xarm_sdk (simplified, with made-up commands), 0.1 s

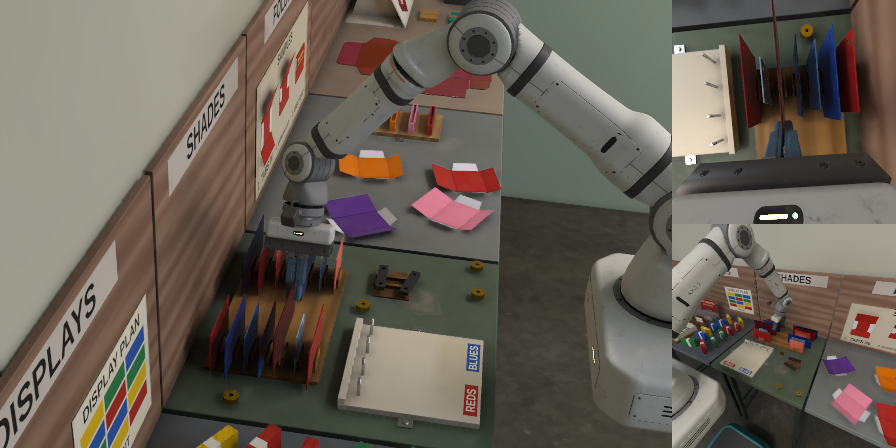R 657 -19 96, 1 34 -94, 100 0 1, 2. Base. Camera 413 1366 1067, 11 -85 -51, -99 -16 5
arm.set_servo_cartesian([657.2, -19.4, 96.4, 179.3, -20.0, 90.1])
arm.set_gripper_position(14)
base.move(0.0, 0.0, 0.0)

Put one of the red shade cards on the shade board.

arm.set_servo_cartesian([651.2, -16.8, 131.3, 182.3, -22.0, 86.2])
arm.set_gripper_position(0)
base.move(0.1, 0.0, 0.0)
